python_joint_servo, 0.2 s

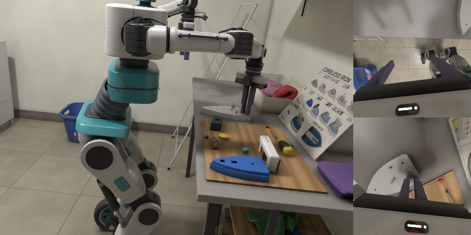R joints 92 5 -102 64 -83 80 -162, 533 -6 46, 0 0 -100, 65 -76 0, 13. L joints 111 85 -84 128 -71 109 -133, 300 356 211, 0 0 -100, 0 -100 0, 128. Torso joints 302. Base. Camera 24 -1151 451, 16 92 -36, 99 -14 10
right.servo_j([1.606, 0.085, -1.781, 1.118, -1.449, 1.400, -2.826])
right.gripper.move(0.013)
left.servo_j([1.930, 1.480, -1.466, 2.242, -1.245, 1.906, -2.322])
left.gripper.move(0.128)
torso.move(0.302)
base.move(0.000, 0.000, 0.000)

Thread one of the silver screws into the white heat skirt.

right.servo_j([1.606, 0.085, -1.781, 1.118, -1.449, 1.400, -2.825])
right.gripper.move(0.002)
